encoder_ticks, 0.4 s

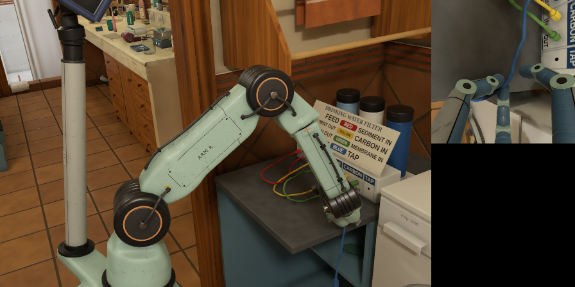R joints 30 37 108 99 45 -84, 543 -157 747, 66 35 -66, 69 -62 37, 18, tips 0 -6 146, 30 17 147, -8 5 146. Torso joints 137. Base. Camera -432 -716 1487, 60 69 -41, 73 -68 -7
2391,2467,3278,3180,2556,1087,18,0,-6,146,30,17,147,-8,5,146,137,0,0,2048

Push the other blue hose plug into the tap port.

2387,2429,3294,3161,2550,1118,3,0,-4,145,30,17,147,-4,2,144,137,0,0,2048
